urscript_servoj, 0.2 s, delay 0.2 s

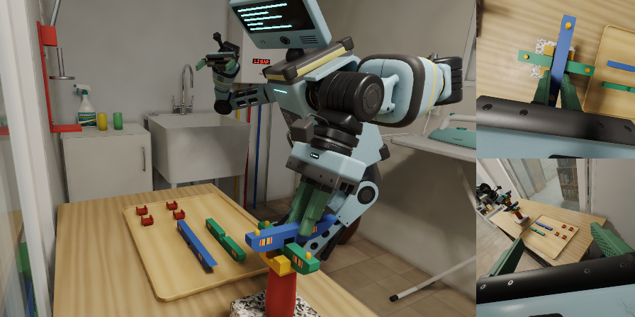R joints 92 35 -26 134 -101 74 24, 421 -56 1193, 41 85 -33, 90 -44 -4, 110. L joints 87 108 -67 82 -78 65 -6, 338 758 955, 32 12 -94, 33 -94 0, 17. Torso joints 391. Base. Camera 507 1177 1179, -15 -95 -27, -99 15 4
servoj([1.6135, 0.6076, -0.4610, 2.3455, -1.7621, 1.2832, 0.4252]) # right
rq_move(0) # right
servoj([1.5155, 1.8904, -1.1656, 1.4247, -1.3538, 1.1306, -0.1108]) # left
rq_move(215) # left
set_torso([0.391])
set_base([0.000, 0.000, 0.0000])

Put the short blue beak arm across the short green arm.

servoj([1.5096, 1.8882, -1.1901, 1.4266, -1.3473, 1.1012, -0.1132]) # left
rq_move(255) # left
set_base([0.000, 0.000, 0.0001])
